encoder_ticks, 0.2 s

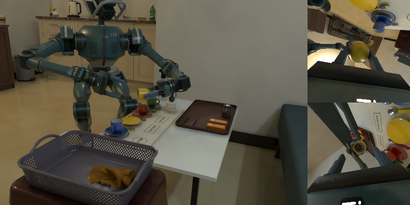R joints 74 38 -90 96 -53 16 56, 530 25 203, 31 90 -31, -41 -17 -90, 86. L joints 54 33 -44 56 127 -87 -82, 548 149 179, -11 -96 -27, 99 -9 -11, 57. Torso joints 15. Base. Camera 1752 -201 543, -90 30 -31, 30 95 4
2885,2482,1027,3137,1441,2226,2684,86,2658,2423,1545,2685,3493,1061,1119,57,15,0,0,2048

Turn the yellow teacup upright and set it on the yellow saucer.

2877,2484,1033,3143,1445,2220,2682,86,2597,2395,1584,2753,3532,1151,1180,49,15,0,0,2048
